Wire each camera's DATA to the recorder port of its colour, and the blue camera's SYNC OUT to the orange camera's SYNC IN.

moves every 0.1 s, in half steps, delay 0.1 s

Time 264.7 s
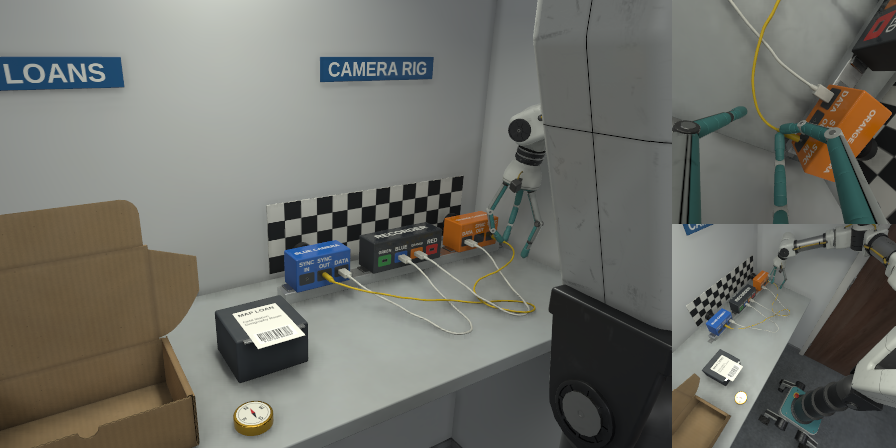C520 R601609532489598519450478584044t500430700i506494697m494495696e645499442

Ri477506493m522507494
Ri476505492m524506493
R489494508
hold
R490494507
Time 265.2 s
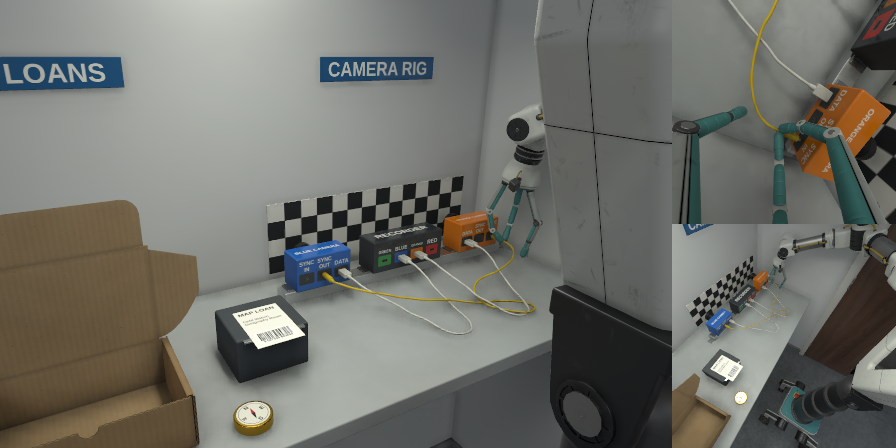C520 R600609532489598519450478584045t500430700i506493697m494494696e645499443

R489494508
R488494511
R487492512
R484492515
R482492516
R482492516
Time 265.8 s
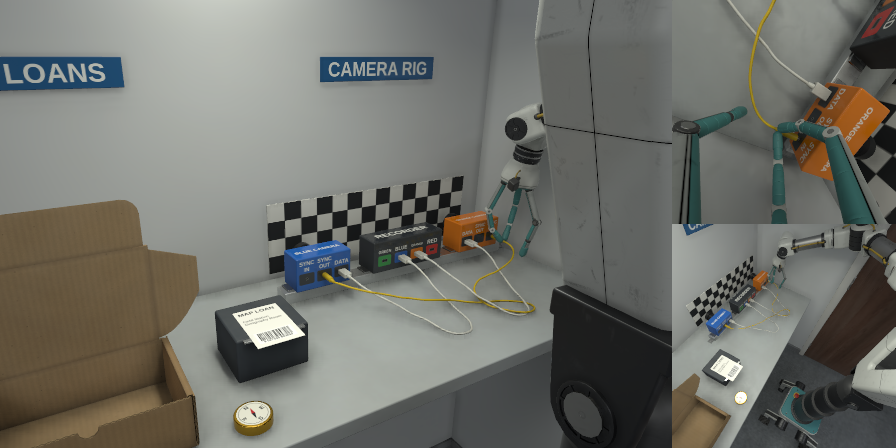C520 R600609533489598518450479584048t500430700i506491696m494491696e644500443

R482492516
hold
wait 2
R485492514
R484492515
R483490518
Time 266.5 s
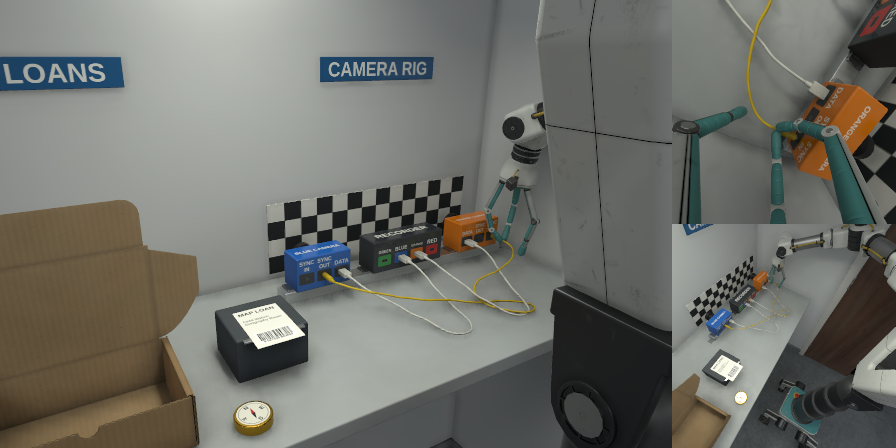C520 R600609534489598518450479584050t500430700i506489696m494489696e642500444

R482490519
R482490519
R484492515
R484492515
hold
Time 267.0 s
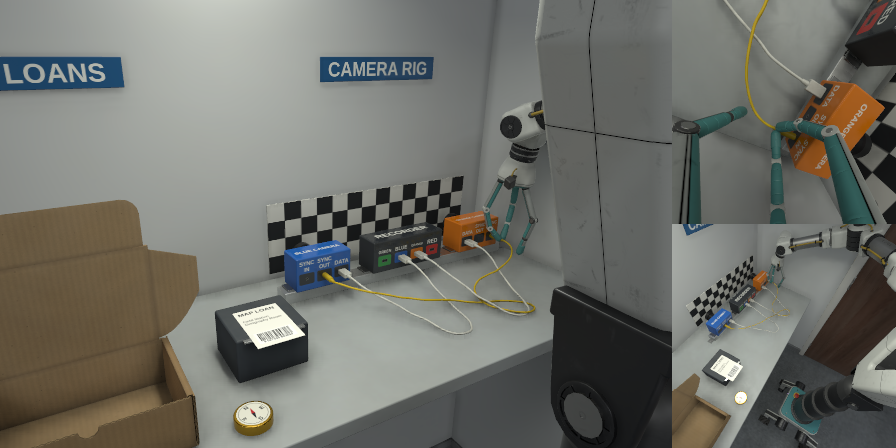C520 R599609535489598518450479584051t500430700i507488695m495488695e641500444

hold
hold
R489492506
R493494500
R498494494
R502496489
